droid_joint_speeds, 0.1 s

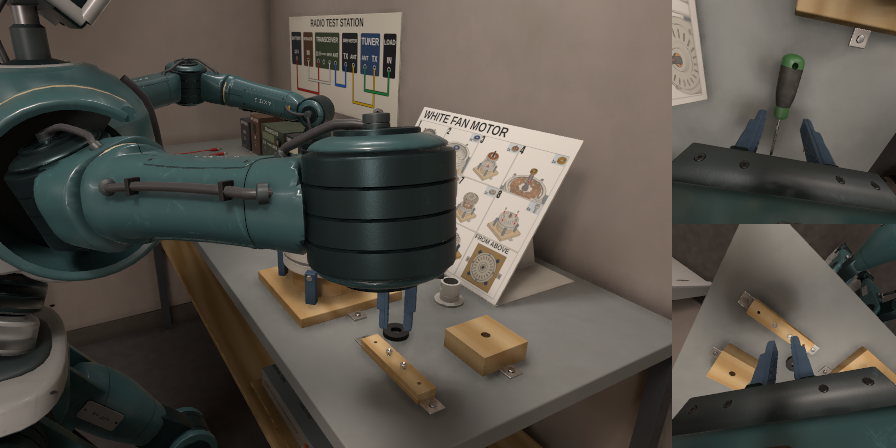R joints 108 63 -112 121 -86 80 4, 385 -263 83, 0 0 -100, -78 62 0, 20. L joints 97 41 -104 92 -85 81 -44, 499 208 67, -1 1 -100, -100 7 1, 48. Torso joints 323. Base. Camera 50 -731 436, 44 82 -36, 88 -47 0

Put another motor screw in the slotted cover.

[-0.15, 0.17, -0.09, -0.03, -0.18, -0.14, 0.09, 0.82, 0.00, 0.00, 0.00, -0.01, 0.00, 0.00, -0.01, 0.56, 0.000, 0.000, 0.000, 0.00]
